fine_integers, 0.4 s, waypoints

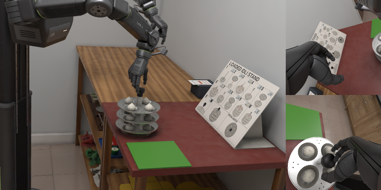R 511 -29 200, 6 25 -97, -23 -94 -25, 45, tips 13 6 104, 20 76 106, 5 51 98, -9 34 55, -18 33 50. L 513 191 349, 0 0 -100, -97 26 0, 25, tips 12 -13 104, 13 -65 105, 5 -37 62, -8 -34 56, -18 -33 50. Base. Camera 870 -1511 703, -21 92 -33, 96 26 9
51071,-2899,19961,-28654,3523,-480,4458,1254,617,10433,1972,7604,10563,474,5066,9830,-869,3361,5502,-1787,3267,4978,51292,19116,34940,19113,-24858,23,2528,1244,-1307,10427,1296,-6527,10522,505,-3664,6206,-831,-3381,5566,-1768,-3296,4973,0,0,0

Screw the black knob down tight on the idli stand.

51137,-3167,19354,-28043,-10125,753,4555,1246,978,10417,1970,6833,10556,479,6955,10501,-876,3369,5466,-1754,3270,4978,51259,19075,34984,19119,-24865,11,2536,1230,-1319,10427,1300,-6473,10520,506,-3673,6206,-837,-3383,5480,-1746,-3289,4978,2,5,3
